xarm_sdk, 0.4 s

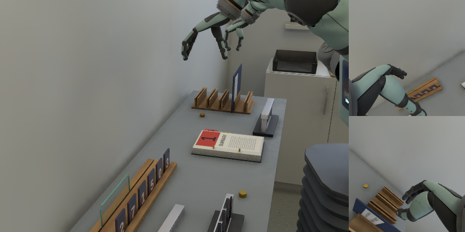R 345 -622 248, -3 7 -100, 94 -33 -5, 22, tips 13 22 104, 18 57 106, 4 57 105. L 483 -40 343, 0 0 -100, -100 0 0, 81, tips 13 10 103, 18 -89 104, 3 -90 105. Base. Camera 535 1003 571, 2 -93 -35, -100 -3 1
right.set_servo_cartesian([344.7, -621.6, 248.0, -177.1, -3.2, 70.4])
right.set_gripper_position(237)
right.move_thumb(13.0, 21.7, 104.5)
right.move_index(18.0, 56.9, 105.6)
right.move_middle(3.7, 56.6, 105.4)
left.set_servo_cartesian([482.9, -39.8, 343.2, 179.9, 0.1, -89.9])
left.set_gripper_position(850)
left.move_thumb(12.7, 10.3, 103.3)
left.move_index(17.8, -89.1, 104.3)
left.move_middle(3.4, -89.5, 105.2)
base.move(0.0, 0.0, 0.0)

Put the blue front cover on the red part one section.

right.set_servo_cartesian([319.5, -625.0, 199.5, -179.6, 0.1, 74.8])
right.move_thumb(13.1, 21.8, 104.5)
right.move_index(18.1, 56.8, 105.7)
right.move_middle(3.5, 57.1, 105.4)
left.set_servo_cartesian([483.4, -39.9, 343.1, 179.9, 0.2, -89.9])
base.move(0.2, -0.1, 0.0)
